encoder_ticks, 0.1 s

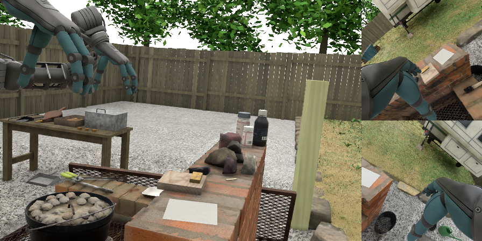R joints 100 40 -69 91 -110 94 -134, 606 -185 1236, 0 0 -100, 100 0 0, 96, tips 15 -12 123, 21 106 124, 4 106 125, -13 107 122. L joints 82 68 -48 124 76 -98 49, 463 282 1193, 0 0 -100, -100 0 0, 96, tips 15 12 123, 21 -106 124, 4 -106 125, -13 -107 122. Torso joints 333. Base. Camera 960 -664 1279, -28 95 -16, 95 29 8
3189,2501,1268,3080,794,3113,528,96,15,-12,123,21,106,124,4,106,125,-13,107,122,2977,2821,1503,3455,2918,937,2604,96,15,12,123,21,-106,124,4,-106,125,-13,-107,122,333,0,0,2048

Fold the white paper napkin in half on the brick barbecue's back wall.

3188,2504,1268,3085,796,3114,531,96,15,-12,123,21,106,124,4,106,125,-13,107,122,2976,2824,1504,3459,2921,936,2605,96,15,12,123,21,-106,124,4,-106,125,-13,-107,122,333,26,0,2048
